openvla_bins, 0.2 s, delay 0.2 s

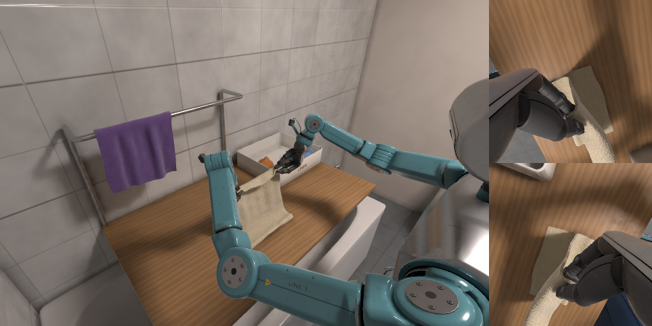R 137 22 975, -83 55 1, 45 68 58, 0, tips 14 36 125, 22 49 125, 5 48 126. L -28 100 850, 37 -2 93, 18 -98 -9, 0, tips 14 -38 125, 21 -50 126, 4 -49 126. Base. Camera 762, -1 -86 -51

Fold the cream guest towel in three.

128 128 128 128 128 128 0 128 128 128 128 128 128 128 128 128 128 128 128 128 128 128 0 128 128 128 128 128 128 128 128 128 128 128 128
